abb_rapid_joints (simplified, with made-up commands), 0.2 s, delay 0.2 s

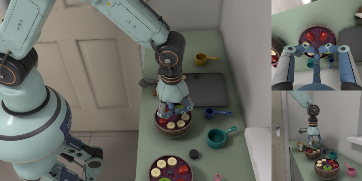R joints 15 25 104 3 43 -57, 462 -127 946, 1 0 -100, 76 65 1, 11, tips 0 -14 132, 12 7 133, -11 7 132. Torso joints 281. Camera 389 -707 1641, -4 71 -70, 99 -5 -11
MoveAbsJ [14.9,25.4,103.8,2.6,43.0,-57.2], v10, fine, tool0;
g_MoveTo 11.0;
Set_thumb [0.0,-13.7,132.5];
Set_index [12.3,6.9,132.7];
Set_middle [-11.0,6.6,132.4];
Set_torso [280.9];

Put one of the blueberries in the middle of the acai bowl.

MoveAbsJ [15.3,25.5,103.5,2.9,43.5,-57.2], v10, fine, tool0;
g_MoveTo 0.0;
Set_thumb [0.0,-11.7,131.5];
Set_index [9.6,5.4,130.7];
Set_middle [-8.2,5.3,130.5];
